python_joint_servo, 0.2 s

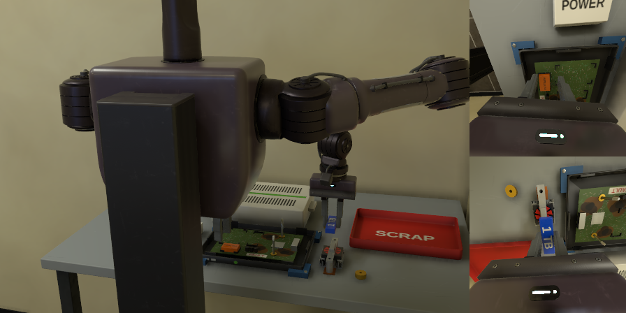R joints 102 59 -120 120 -70 -4 -31, 385 -248 938, 0 1 -100, 1 100 1, 23. L joints 88 18 -110 113 -72 -10 86, 337 29 902, 0 0 -100, 99 -15 0, 41. Torso joints 795. Base. Camera -855 -374 1503, 91 28 -30, 28 -96 -3
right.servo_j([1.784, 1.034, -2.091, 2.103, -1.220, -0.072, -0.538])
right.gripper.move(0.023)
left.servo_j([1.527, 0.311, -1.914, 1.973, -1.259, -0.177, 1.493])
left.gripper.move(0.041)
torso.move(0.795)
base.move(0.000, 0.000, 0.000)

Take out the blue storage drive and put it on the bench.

right.servo_j([1.820, 1.182, -2.128, 2.086, -1.238, -0.076, -0.699])
right.gripper.move(0.014)
left.servo_j([1.548, 0.235, -1.944, 1.956, -1.229, -0.161, 1.688])
torso.move(0.792)
